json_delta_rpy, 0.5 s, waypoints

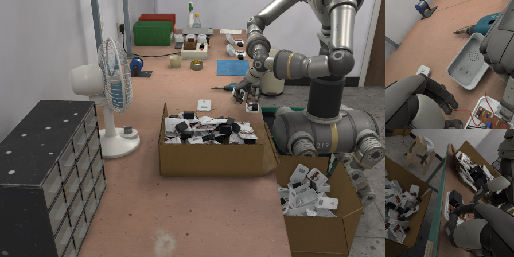R 418 159 752, 5 12 -99, 40 91 13, 0, tips 28 66 79, 24 92 102, 4 33 53, -8 32 50, -18 31 46. L 488 241 786, -12 7 -99, -85 51 14, 14, tips 12 -26 105, 20 -53 105, 5 -53 105, -8 -34 56, -18 -33 50. Camera 791 1845 1533, -4 -88 -48, -100 5 -1

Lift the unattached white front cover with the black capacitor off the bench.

{"right": {"position": {"x": -0.6, "y": -1.3, "z": -2.1}, "rotation": {"roll": -0.4, "pitch": 0.3, "yaw": -0.6}, "thumb": {"thumb_x": 0.0, "thumb_y": -0.1, "thumb_z": 0.0}, "index": {"index_x": -0.9, "index_y": -3.5, "index_z": 1.6}, "middle": {"middle_x": 0.0, "middle_y": -0.2, "middle_z": 0.9}, "ring": {"ring_x": -0.1, "ring_y": -0.5, "ring_z": 0.4}, "little": {"little_x": 0.5, "little_y": -0.6, "little_z": 0.7}}, "left": {"position": {"x": 2.8, "y": -5.5, "z": 2.0}, "rotation": {"roll": 0.5, "pitch": -0.7, "yaw": -1.9}, "thumb": {"thumb_x": 0.7, "thumb_y": 0.5, "thumb_z": 0.0}, "index": {"index_x": 0.0, "index_y": 0.8, "index_z": 0.1}, "middle": {"middle_x": 0.0, "middle_y": 0.1, "middle_z": 0.0}, "ring": {"ring_x": 0.1, "ring_y": 0.5, "ring_z": -0.7}, "little": {"little_x": 0.1, "little_y": 0.0, "little_z": -0.4}}}
